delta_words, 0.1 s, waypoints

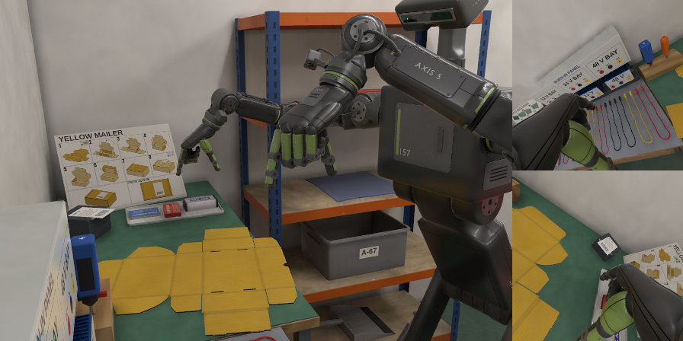R -186 360 1331, 6 100 2, -99 7 -13, 72, tips 15 -12 123, 15 105 124, 6 44 75, -10 40 66, -21 39 60. L 66 196 676, 0 100 0, 85 0 52, 72, tips 15 12 123, 15 -105 124, 6 -43 75, -10 -40 66, -21 -39 60. Base. Camera 556, -1 27 96, 100 3 0

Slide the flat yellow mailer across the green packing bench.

R right 9 down 62 near 17 tipaway 1 cw 2 tipright 4 open 1t500500500i500500501m500500500r500500500l500500500 L near 1 tipaway 0 open 1t500500500i500500501m500500500r500500500l500500500 B500500500
